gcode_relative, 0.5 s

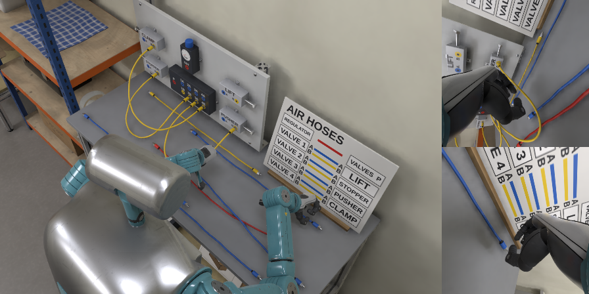R 595 -186 49, 7 -47 -88, 100 1 7, 6, tips 18 32 107, 18 62 108, 6 44 74. L 479 231 98, 7 47 -88, -100 2 -7, 6, tips 18 -32 106, 18 -62 108, 7 -43 74. Base. Camera -156 -495 1337, 45 45 -77, 70 -71 0

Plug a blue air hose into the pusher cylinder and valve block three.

T1 G91 G1 X11.3 Y-4.7 Z-13.7 A-0.1 B0.2 C-0.6 S6.3
T2 G91 G1 X0.5 Y0.5 Z-0.8 A-0.1 B0.0 C1.2 S5.9
